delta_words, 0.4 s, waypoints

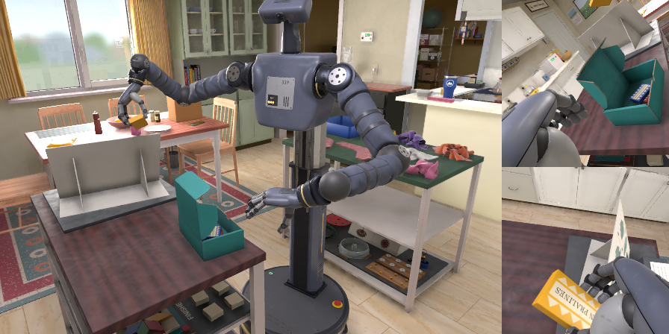R -444 292 1362, 40 89 -23, -89 32 -32, 48, tips 15 14 124, 21 77 125, 4 77 126, -13 75 121, -28 73 109. L 33 469 865, -39 91 18, 83 42 -37, 71, tips 15 -4 125, 21 -90 126, 4 -90 125, -12 -91 121, -27 -91 108. Base. Camera 1468, -1 34 94, 100 2 0

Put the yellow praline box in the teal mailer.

R right 91 down 12 near 43 tipnear 3 ccw 19 tipleft 1 close 15t501515498i500491499m500494498r500500500l500500500 L right 0t500500500i500500500m500500500r500500500l500499500 B500500500
